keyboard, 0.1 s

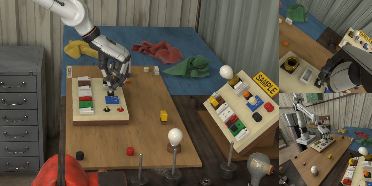R -57 659 1533, 0 100 0, 99 0 13, 0, tips 21 61 176, 33 72 177, 9 72 177, -15 61 79, -31 59 72. Base. Camera 755, 2 41 91, 100 -6 0

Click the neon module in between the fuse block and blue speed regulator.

> f2
